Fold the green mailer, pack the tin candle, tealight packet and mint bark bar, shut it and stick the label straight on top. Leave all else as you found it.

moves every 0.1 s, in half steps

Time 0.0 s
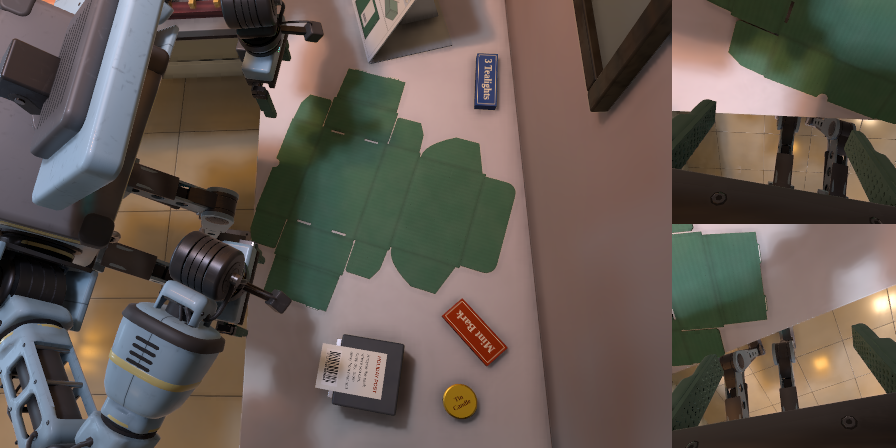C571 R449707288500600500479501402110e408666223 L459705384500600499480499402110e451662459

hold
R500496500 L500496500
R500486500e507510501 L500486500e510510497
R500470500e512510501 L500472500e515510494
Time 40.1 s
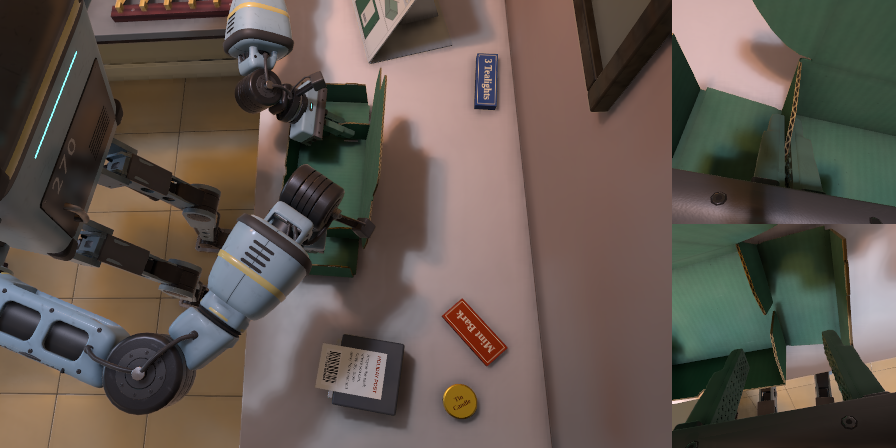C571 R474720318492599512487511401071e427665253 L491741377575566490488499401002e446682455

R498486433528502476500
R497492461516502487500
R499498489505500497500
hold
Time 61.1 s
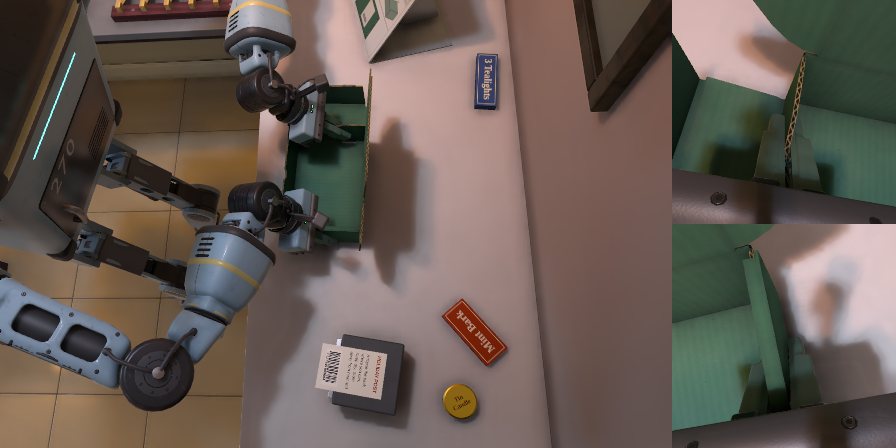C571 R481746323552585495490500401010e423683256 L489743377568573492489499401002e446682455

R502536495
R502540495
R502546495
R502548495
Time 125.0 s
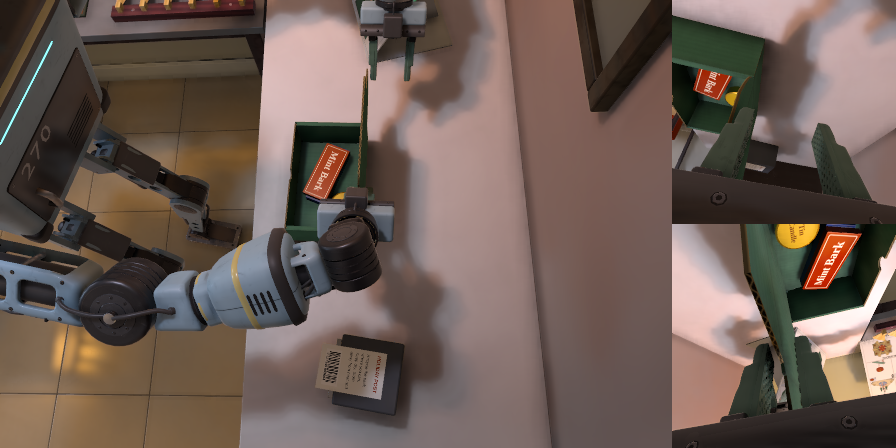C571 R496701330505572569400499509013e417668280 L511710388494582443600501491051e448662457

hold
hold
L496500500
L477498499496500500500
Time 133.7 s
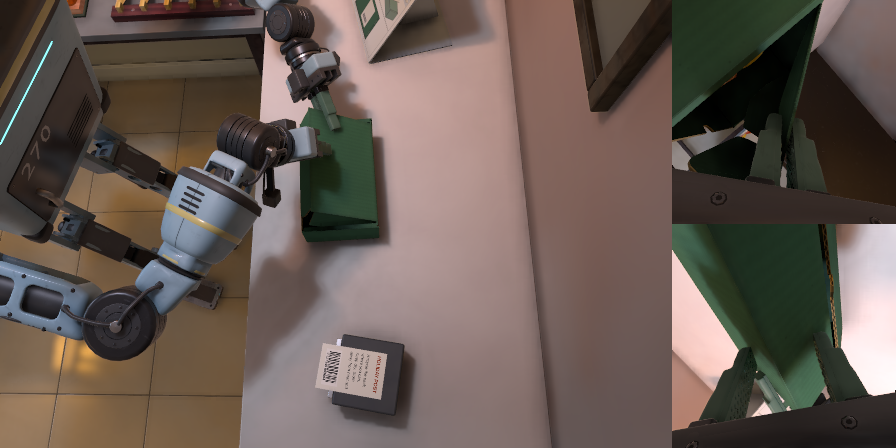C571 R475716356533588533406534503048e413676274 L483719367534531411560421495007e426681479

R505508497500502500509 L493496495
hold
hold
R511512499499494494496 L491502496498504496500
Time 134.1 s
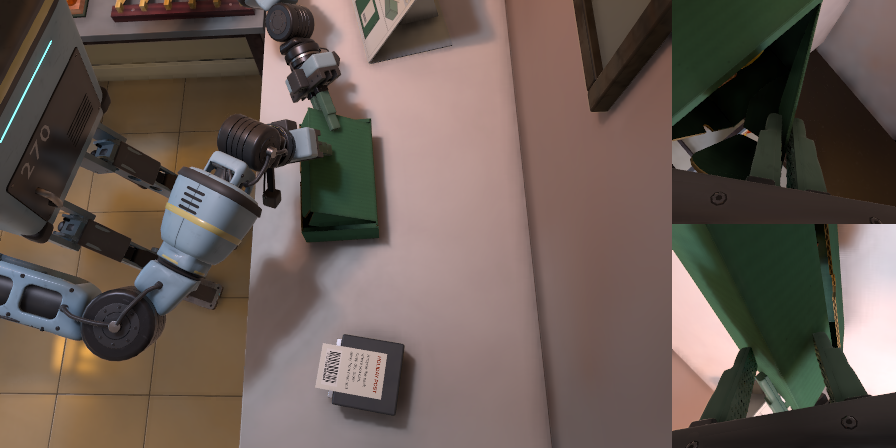C571 R475717356534588533406535503049e413675274 L483719367534531411560420495007e426681479

R518518499498490488500 L488508495497504490500
R513522500499494485500 L486514496498502483500
R504522500499498482500 L485518497499502480500
R497522499501500481500 L485520497500502479500
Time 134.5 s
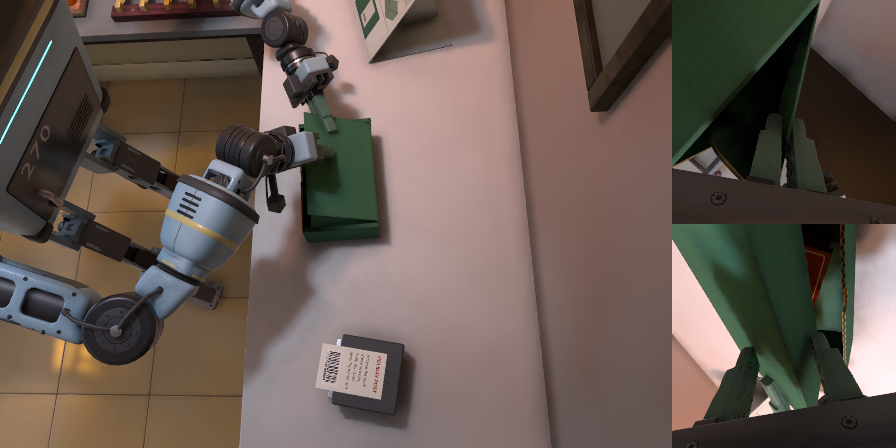C571 R476721356542584534411545499045e411679273 L481721367538525411547412495007e421688479

R497522499500500479500 L486520496500502479500
R500522500500500479500 L487522498501504481500
R500520500501500481500 L490520498500502484500
R500512500501500488500e494508492 L493516499500502491500
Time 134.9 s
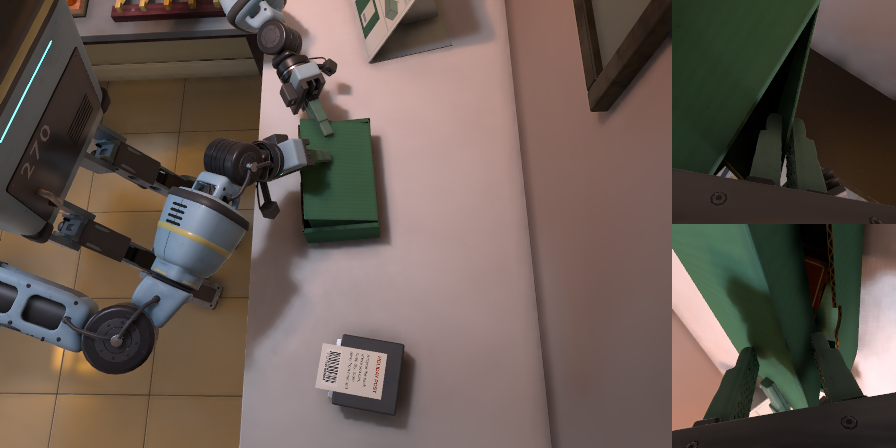C571 R475726356552578535417556499046e408684270 L480724367541519411532406495006e413699477

hold
hold
hold
L500500500500500500500
hold
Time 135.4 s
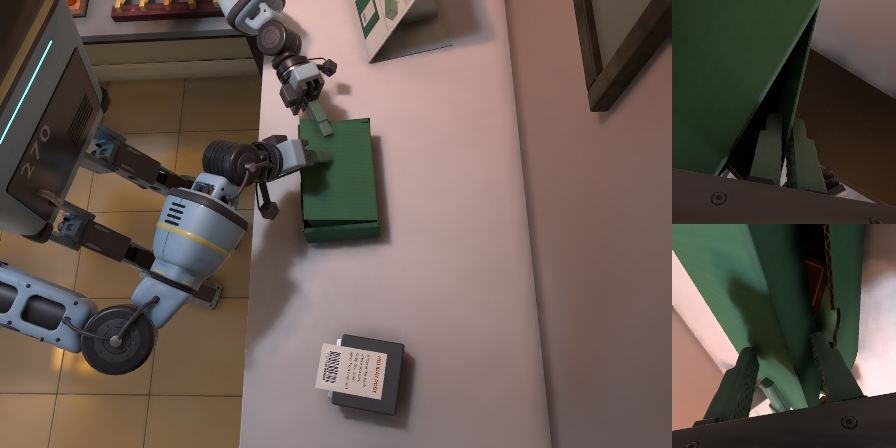C571 R475726356553577535418557499046e408684269 L480725367541519411532405495006e412701476

hold
hold
L500502500500500500512
hold
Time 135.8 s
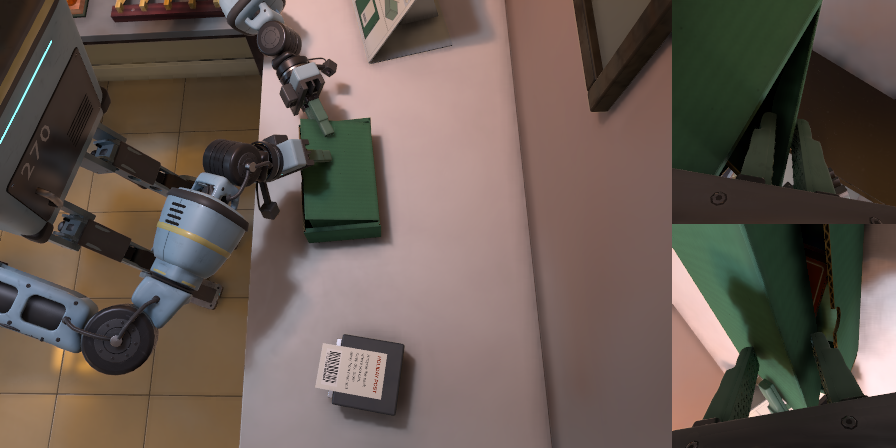C571 R475725356553577535418557499046e408683269 L480725367541519411532405495019e412700477

hold
hold
L500498500
L493500517499502503500
L486500542
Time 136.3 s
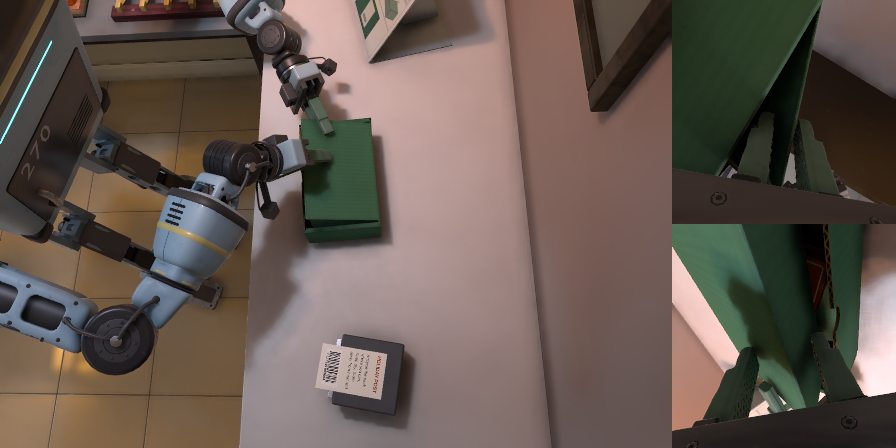C571 R475725356553577535418557499046e408683269 L479725368541519411532406495019e411701477

L485500556
L487498559
L491486564500496504500
L499470566500488509500
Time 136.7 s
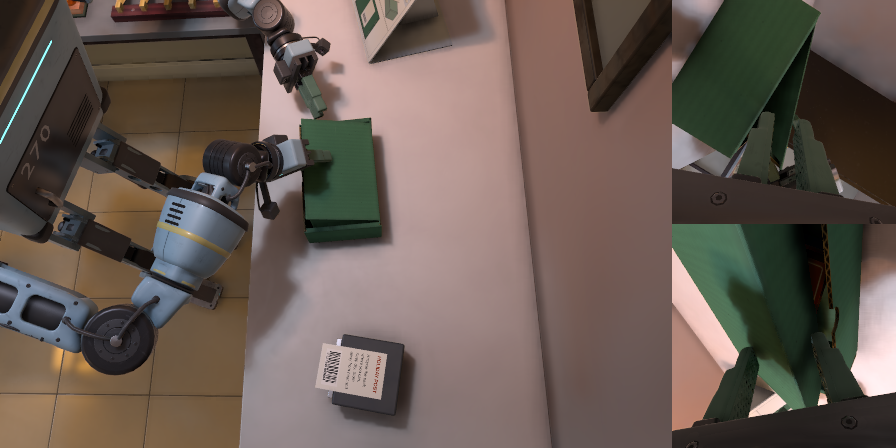C571 R475726356553577535418557499046e408683269 L477723381541520411534406495018e400699484

L508456557500482513500
L515446544501478518500
L517444536501476518500
L511466524501484511500
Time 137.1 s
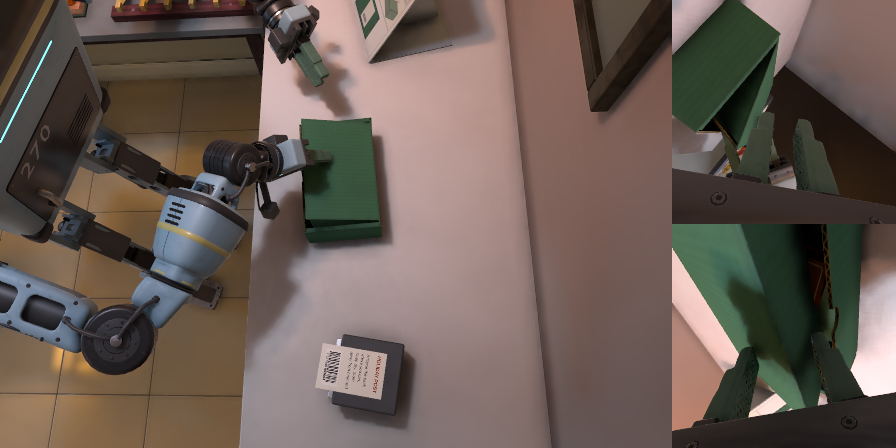C571 R475726356553577535418557499046e408683269 L479713392552526419546411501018e405676494

hold
L501500502
hold
hold
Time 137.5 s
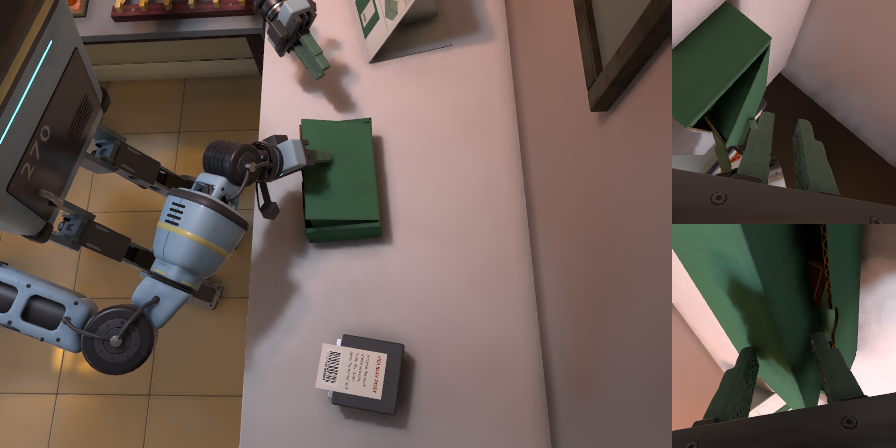C571 R475726356553577535418557499046e408684269 L479711394554527420547412502018e405672495

R500502500500496504516
R497502499499494507500
R497502499500496504500
R497506499
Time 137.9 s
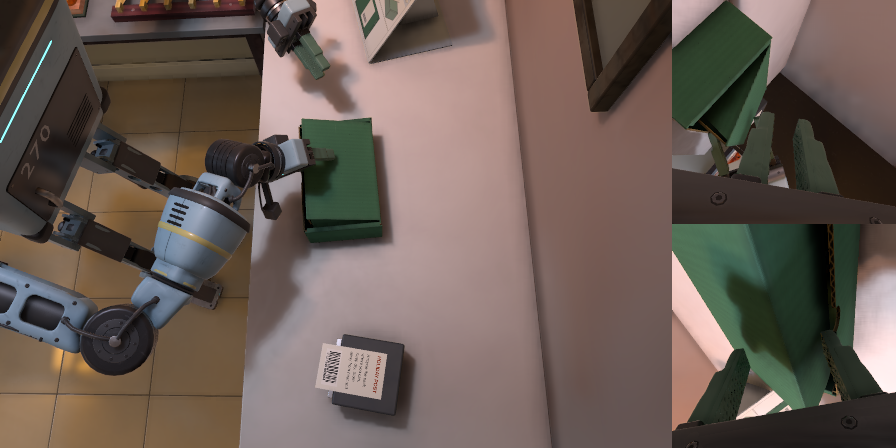C571 R475725356550579536417555497062e408682269 L479711394554527420547412502018e405672495

hold
hold
hold
hold
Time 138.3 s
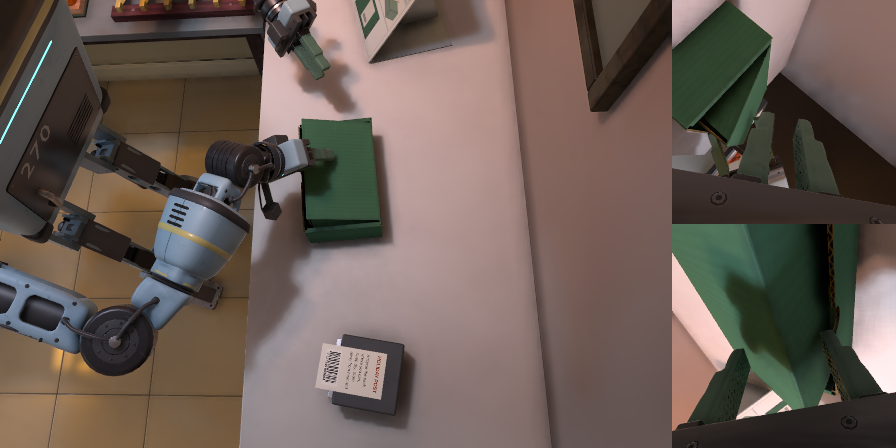C571 R475725356550579537416555497062e408683269 L479711394554527420547412502018e405672495

hold
R496506497498500522503
R492504498497500540506
R491496500497500545500
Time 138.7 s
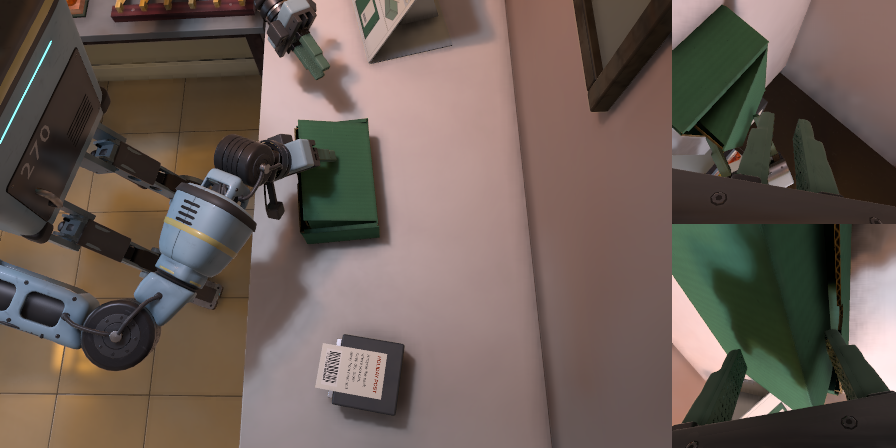C571 R474726356537586535409541496068e410680272 L479711394554527420547412502018e405672495

R491494500498498542500
R494494501500498525500
R496500502500500509500
hold
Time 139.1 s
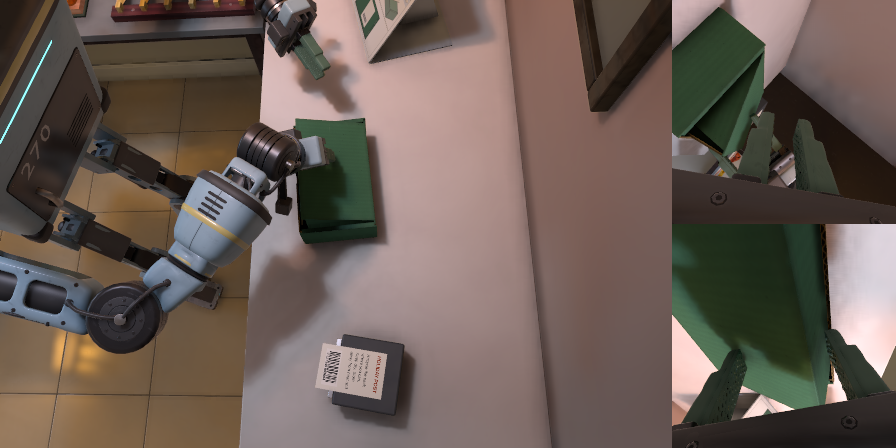C571 R473724356519592535403523495068e413677276 L479711394554527420547412502018e405672495

hold
hold
R498504501499500503500
R497508499501500506500
R496510500501500506500
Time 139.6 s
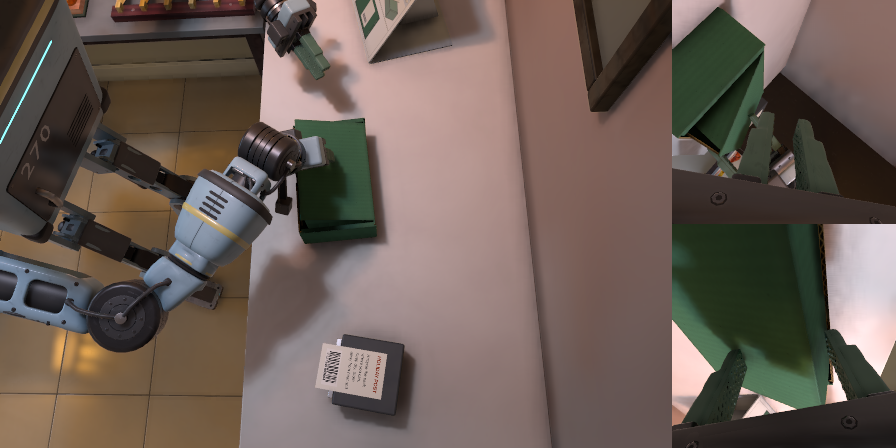C571 R472725356518592535402521495068e413678277 L479711394554527420547412502018e405672495

R496510500499500507503
R496510500499500507500
R500500500500500500500
hold
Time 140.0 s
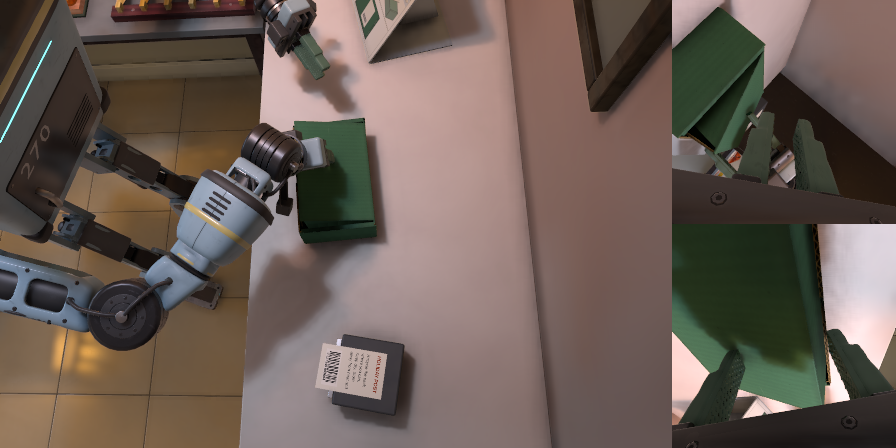C571 R472725356516592535402519495071e413678277 L479711394554527420547412502018e405672495

hold
hold
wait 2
R500498500501500502511
R491486496500500504500
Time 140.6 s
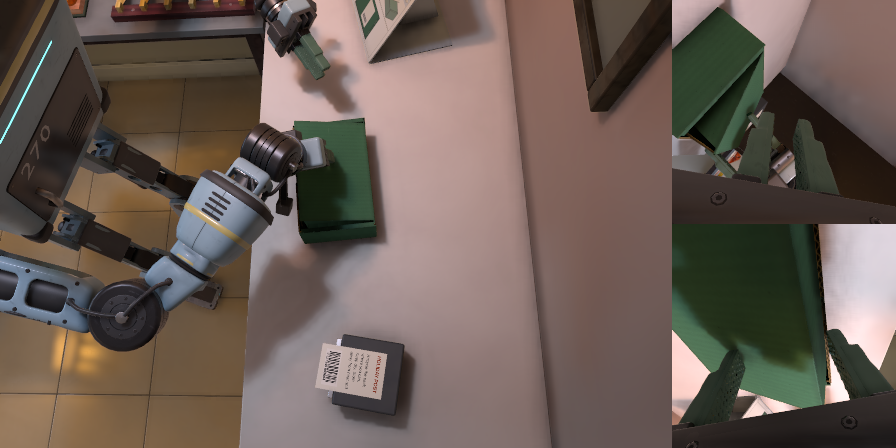C571 R472725356516592536402518495076e413678277 L479711394554527420547412502018e405672495

R482472492499498507510
R485462481501498506500
R493462470503500505500
R502462461506500503500
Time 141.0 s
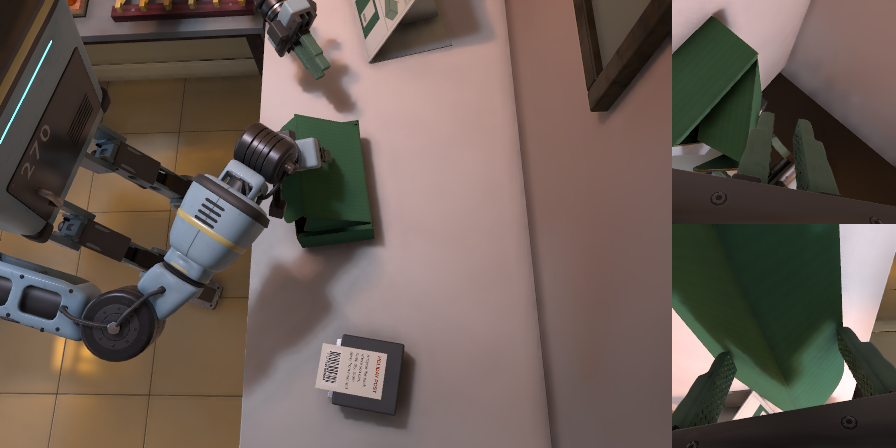C571 R469718352511592536401514494086e412675273 L479711394554527420547412502018e405672495

R507462458507498501504
R508462455509498500500
R508464452511498499500
R510466447512498496500
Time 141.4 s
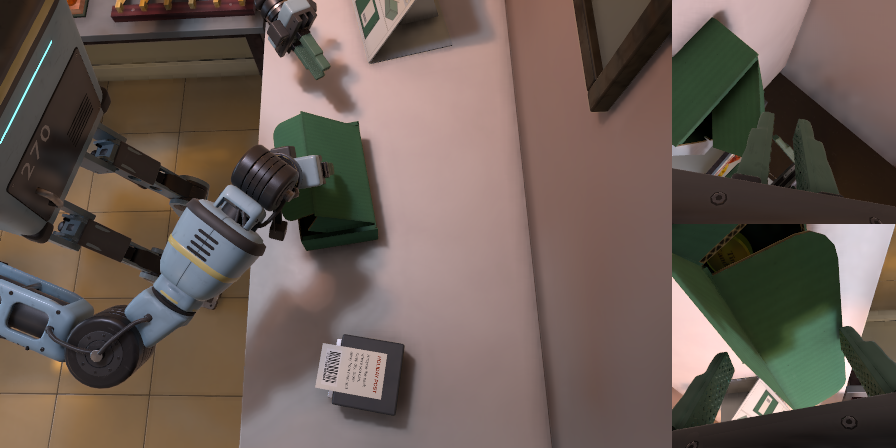C571 R471709342511590543401515494090e410673265 L479711394554527420547412502018e405672495

R511466444513498495500e477494453
R512468441515498494500e476494456
R513470441515496494490
R513476441515496494500
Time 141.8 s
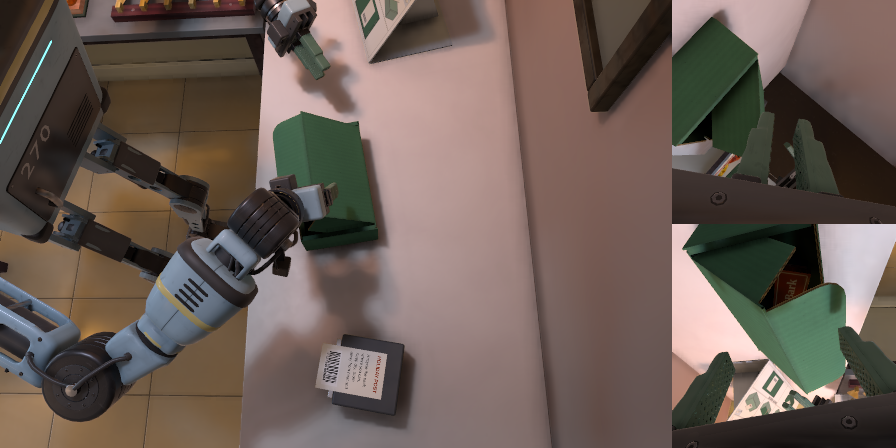C571 R473702329514584553402520494082e404672255 L479711394554527420547412502018e405672495

R515482440514498497488
R517482439514498497500
R514484442512496496500
R510492463508498498500
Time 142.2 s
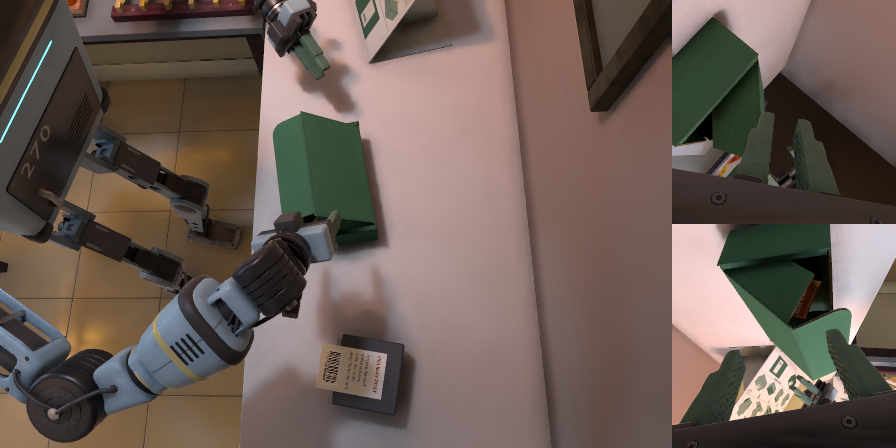C571 R477698316515577562403524494070e400673250 L479711394554527420547412502018e405672495

hold
hold
hold
hold
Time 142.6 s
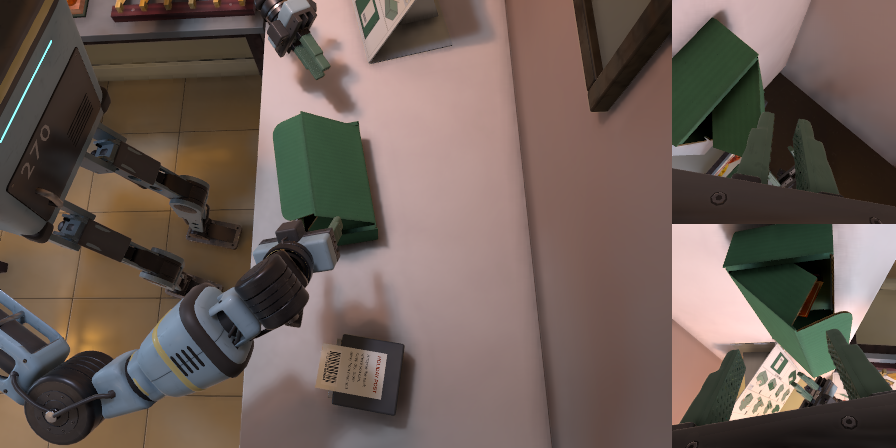C571 R477697314515576563403524494070e399674249 L479711394554527420547412502018e405672495

hold
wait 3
R504518500505496484497
R509538500510490468500 L497500499501504502515
R508546498514490463500 L485508497509520509500
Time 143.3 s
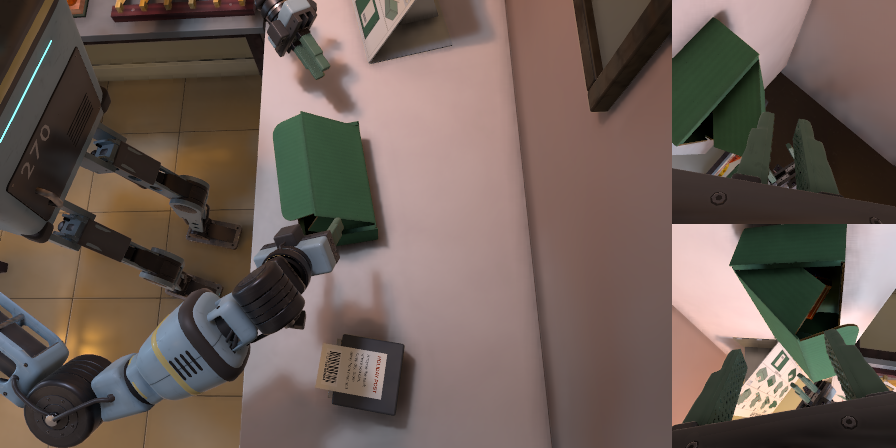C571 R478701314522572566407536492067e396679248 L479711394553528420548412501018e405672495

R509542500516490462497 L472512495517534516526
R509542500514490463500 L469514496529536512500e515482499
R510542502512490464496 L472518499540532506511e520490494
R507540505513488466500 L477520499546524500500
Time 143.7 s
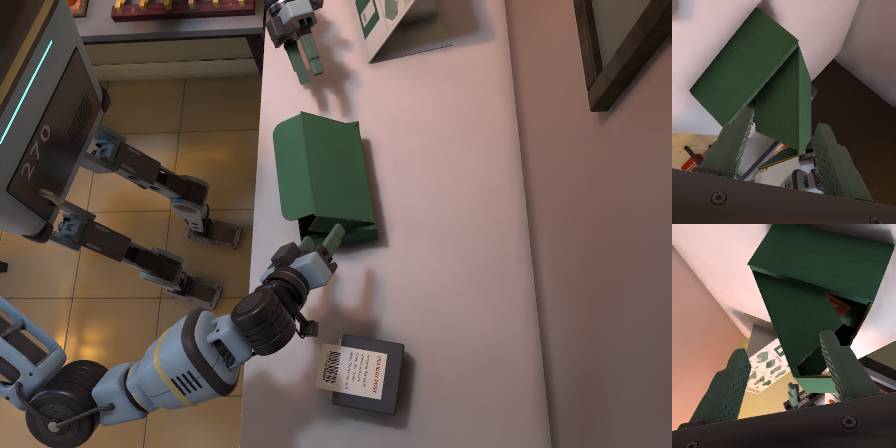C571 R480711314535556575422561491060e388691247 L473714393529548417551419470056e409669495

R505538513515488469494 L481518499549520494509
R503530528515488481500 L485516501550518491500
R502520542512488493491 L488516504552516490509
R501508549511488499500 L488514504551514489500
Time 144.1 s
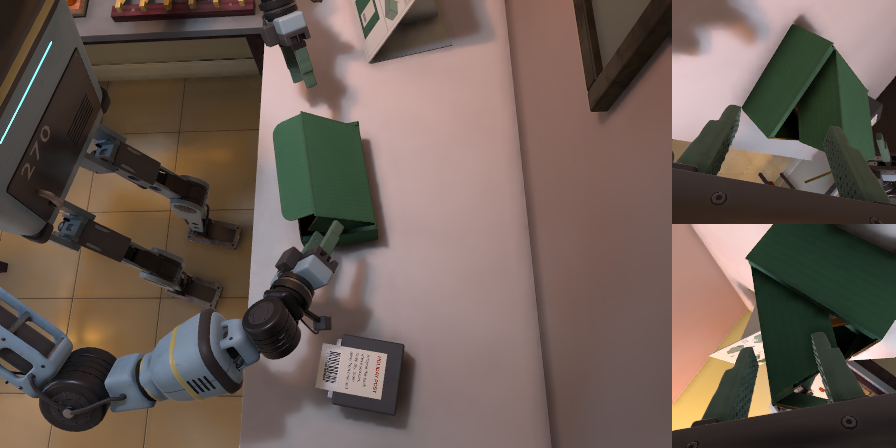C571 R481717320535542584433573492045e387699253 L469718393522575437540435436074e414672491

R501504552510488502481 L488512504550514487509
R506498549511488503500 L486510503552514488500
R510492544513488502489e530494534 L486510503552514488509
R510490527e523490522 L488510504551514489500
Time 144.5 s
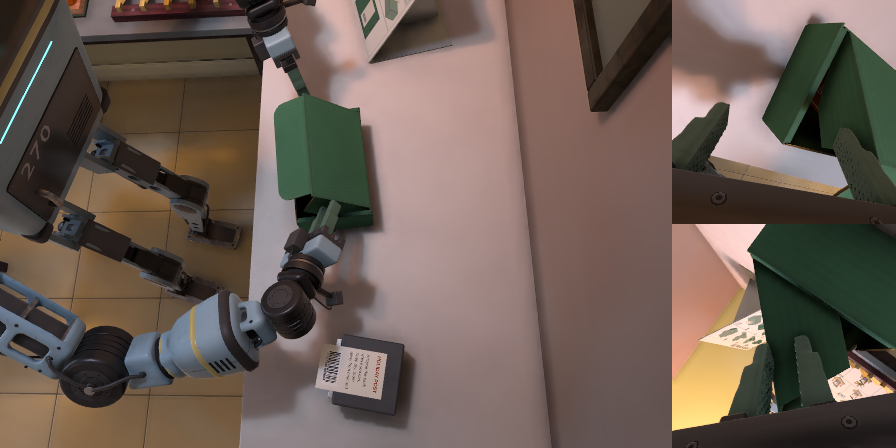C571 R483717331527535590432573492020e393700261 L466721393526591468526461412092e424678482

R507492510502498499480e512494509 L488508504551514489509
R505496502 L486506503551514489500
R501498506 L488506499548514488500
L494504501532510492500
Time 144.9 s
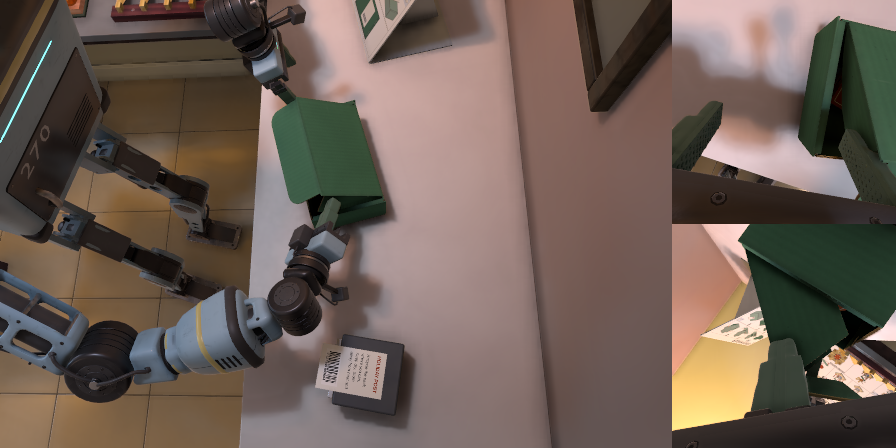C571 R484715331526534590433574492000e394699262 L464722395533594500514495401100e434683469

L497502499
hold
L499502498501500502500
hold
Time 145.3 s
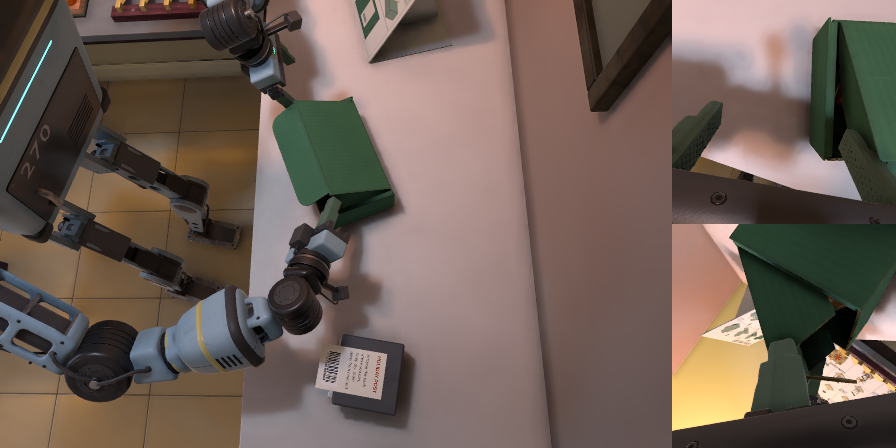C571 R484715331526534590433574492000e394699262 L464722395535594504513500401100e435684467

hold
R509502491498496501519
R516504480496494497539
R525506482494494494500
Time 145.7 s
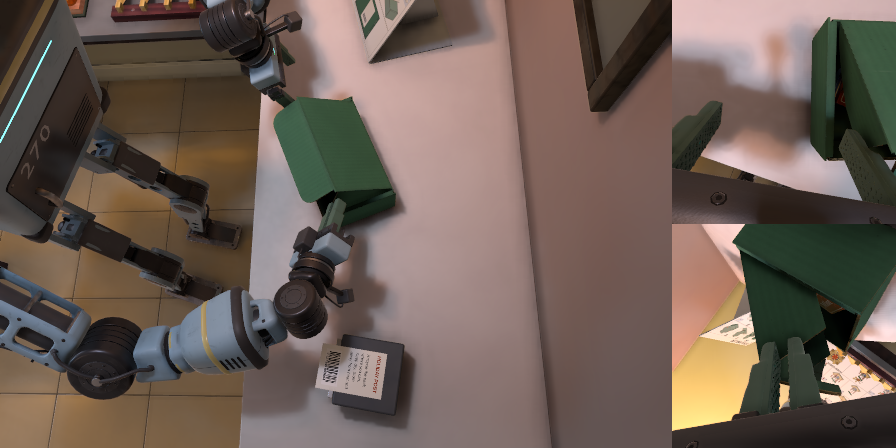C571 R486716329524535591434574490016e396698264 L464722394534594505512500401101e435684467

R527508490493492495540
R528506494490488494529
R525508496490490494500
R515506499495494496500
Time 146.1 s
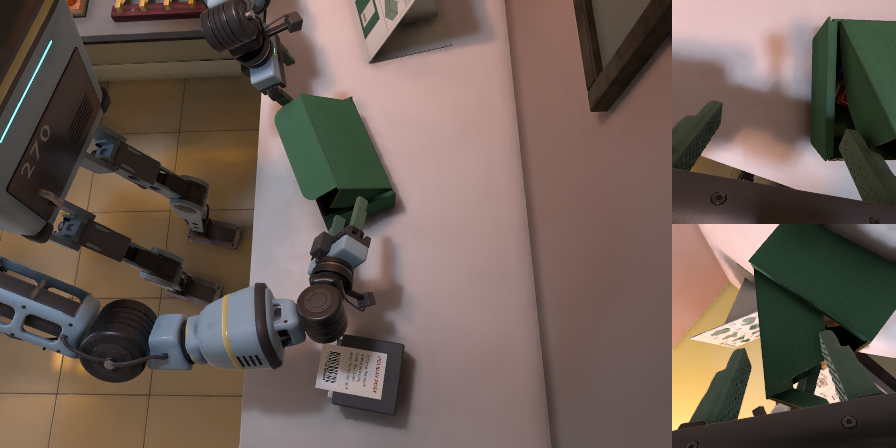C571 R492717328520539590438576480060e404692270 L464722394534594505512500401101e435684467

hold
R502498499
hold
R499500503498500501496
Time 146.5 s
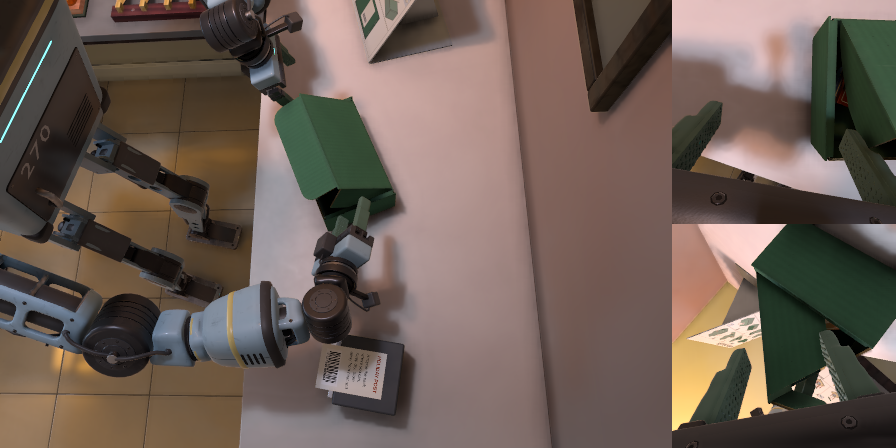C571 R492717328519539590439577479060e405691271 L464722394534594505512500401101e435684467

R498500517498498505500
R495498530500496509492
R493498538500496509500
R492500540501494506483
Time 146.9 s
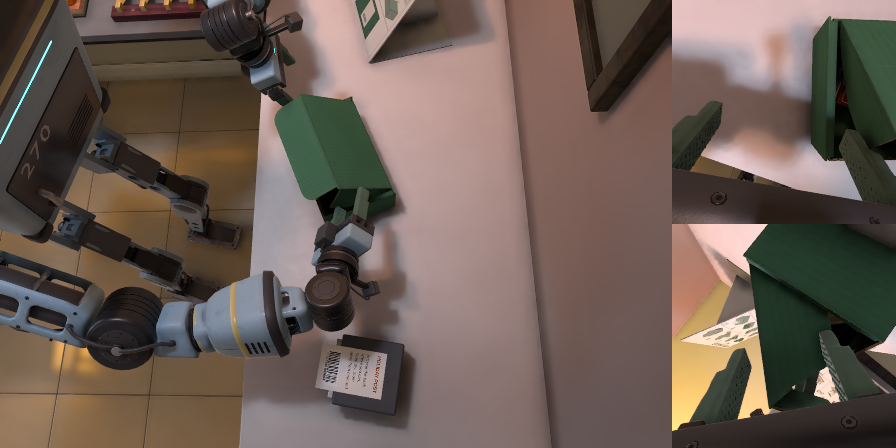C571 R491717333515541590436573477059e406690274 L464722394534594505512500401101e435684467

R492498540505492504500
R495496541508492502482
R498494542509492504500
R498498542509490504491
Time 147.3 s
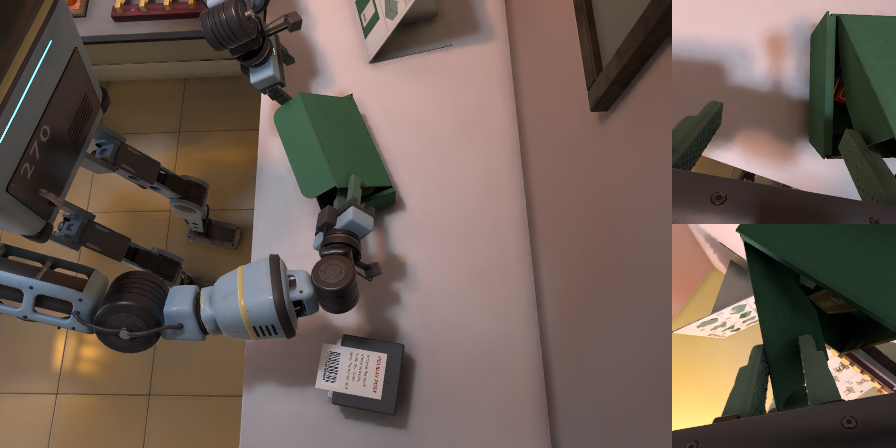C571 R491716341509536593435573477027e409688281 L463722395534594505512500401100e435684467

R502496529
R503498514501496502479
R505496504
R501502502
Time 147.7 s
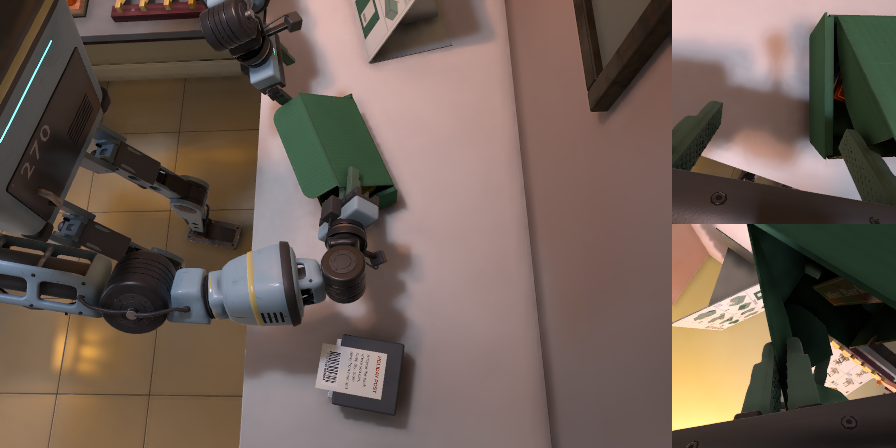C571 R492714345505535594436573477007e412685286 L464722395534594504512500401100e435684467

hold
hold
R494502494500510504500
R490502485501520506500
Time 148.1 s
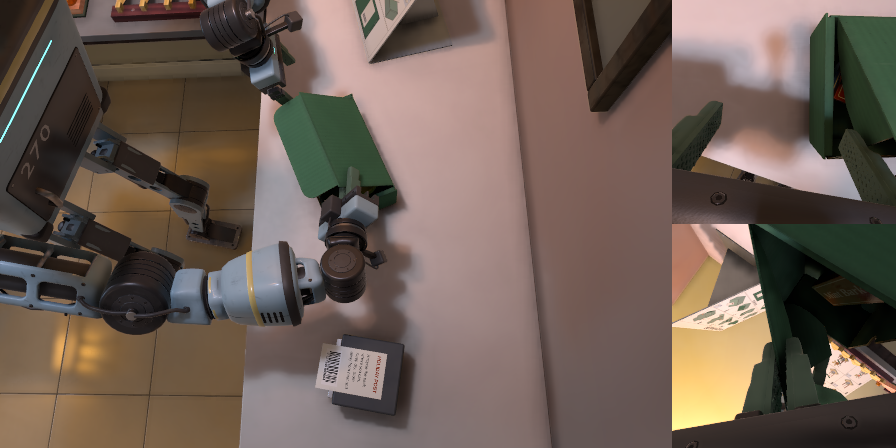C571 R491714344507536593435573477006e411687284 L464722395534594504513500401100e435684467

R488498482501524511500
R491494484498522517500
R498492488498518522500e487500464
R502492487499518523500
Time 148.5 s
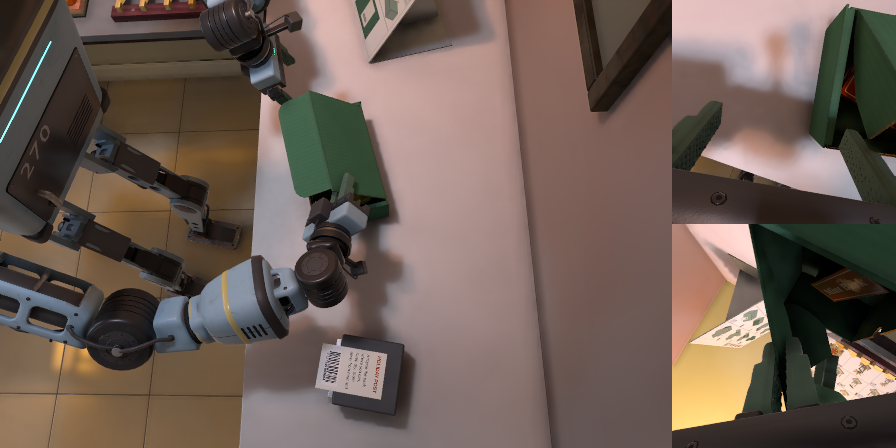C571 R490713341517539591426566486006e405692273 L464722394534594504513500401100e435684467

R502492487500516525500
R501492486500516525500
R503494485500516525500
R503494485500514525500
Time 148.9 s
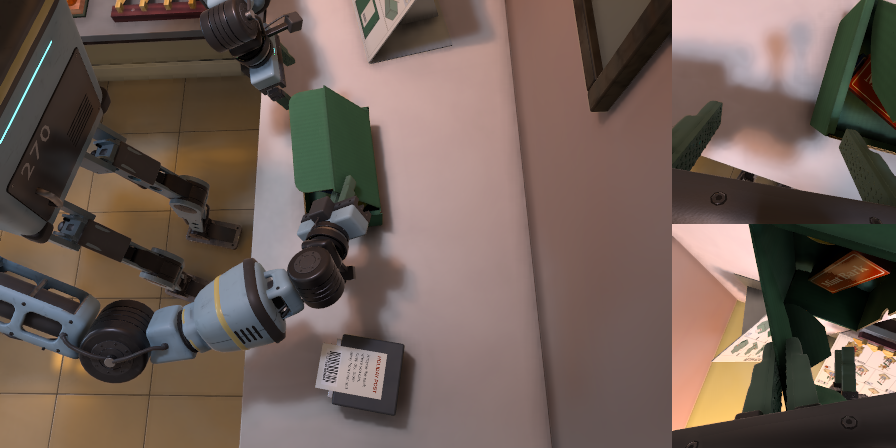C571 R490710339521543588415552494006e404690269 L464722394534594504512500401101e435684467

R504494482500514525500
R504496482500516525500
R505496484502514524500
R509496486503512526500
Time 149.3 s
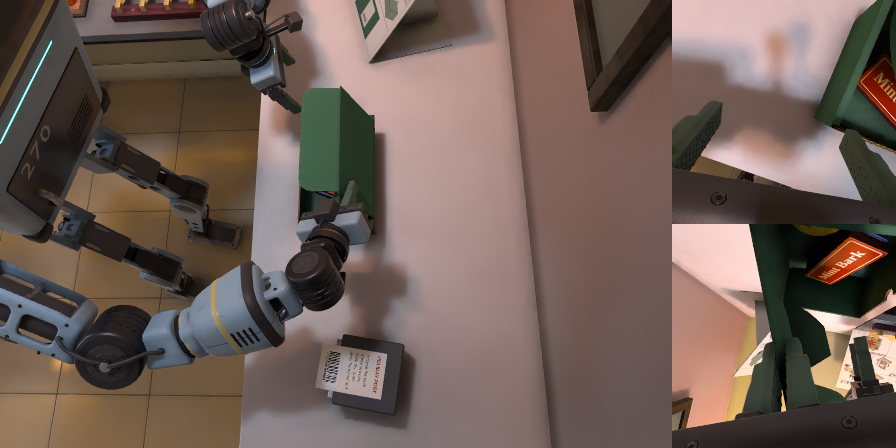C571 R491708335522548585407537503006e405687267 L464722394534594504512500401101e435684467

R512496489503510528500
R517496493503506528500
R513498495502502521500
hold
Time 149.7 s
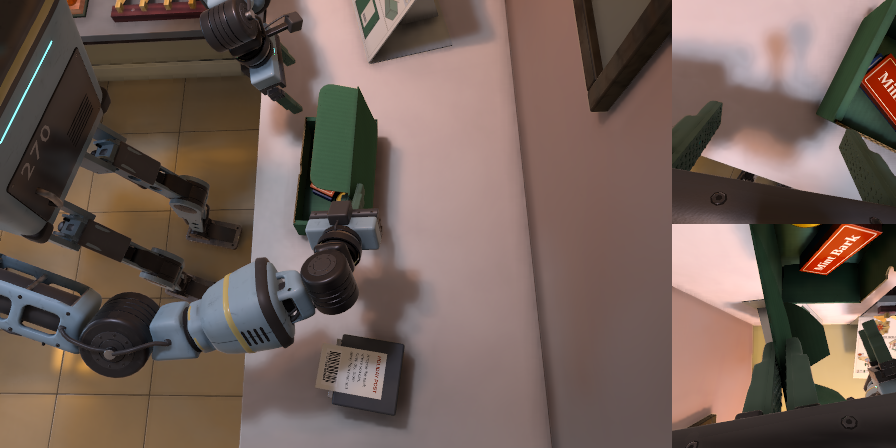C571 R494707334517550585402519508006e409682271 L464722394534594505512500401101e435684467

hold
L504502498500502500500
L528510492499512498500
L551518486500522496500
